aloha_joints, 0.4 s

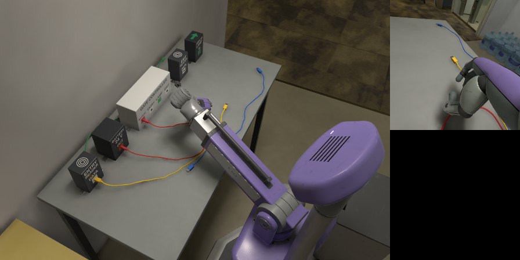R joints 17 109 62 -41 -103 114, 537 -284 63, 31 -23 -92, -70 -71 -6, 11, tips 18 27 104, 17 69 106, 6 36 86, -9 32 78, -18 32 70. Torso joints 426. Base. Camera 38 642 1156, 32 -57 -76, -87 -49 0
[0.295, 1.894, 0.062, -0.711, -1.806, 1.990, 0.12, 0.018, 0.027, 0.104, 0.017, 0.069, 0.106, 0.006, 0.036, 0.086, -0.009, 0.032, 0.078, -0.018, 0.032, 0.070, 0.426, 0.000, 0.000, 0.000]

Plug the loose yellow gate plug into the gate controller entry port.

[0.437, 1.864, 0.060, -0.761, -1.885, 2.150, 0.12, 0.018, 0.027, 0.104, 0.017, 0.069, 0.106, 0.006, 0.036, 0.087, -0.009, 0.031, 0.078, -0.018, 0.033, 0.070, 0.426, 0.000, 0.000, 0.000]
